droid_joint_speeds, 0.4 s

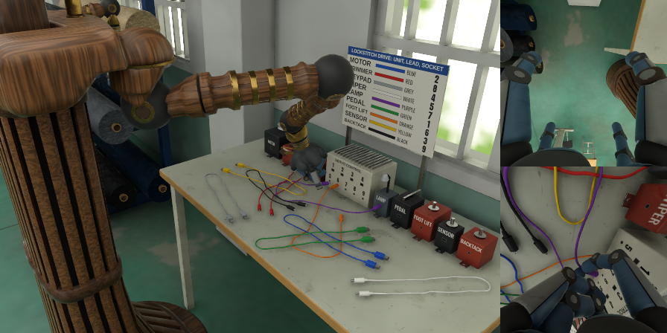R joints 39 99 -124 109 62 -62 119, 712 -256 865, 33 -21 -92, 72 -57 39, 0, tips 0 33 125, 10 -1 164, 0 -29 67, -9 -1 163. L joints 107 95 -76 115 101 -100 142, 400 650 1162, 0 0 -100, 67 -74 0, 195, tips 0 110 179, 110 0 179, 0 -110 179, -110 0 179. Torso joints 340. Base. Camera -351 -1149 1640, 57 69 -45, 77 -64 -2

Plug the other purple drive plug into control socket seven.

[0.21, 0.12, -0.17, 0.14, -0.16, 0.53, -0.88, 1.00, 0.000, 0.000, 0.000, 0.000, 0.000, 0.000, 0.000, 0.000, 0.000, 0.000, 0.000, 0.000, 0.00, -0.01, -0.01, 0.01, -0.01, 0.01, 0.00, 0.00, 0.000, 0.000, 0.000, 0.000, 0.000, 0.000, 0.000, 0.000, 0.000, 0.000, 0.000, 0.000, 0.008, 0.000, 0.000, 0.000]
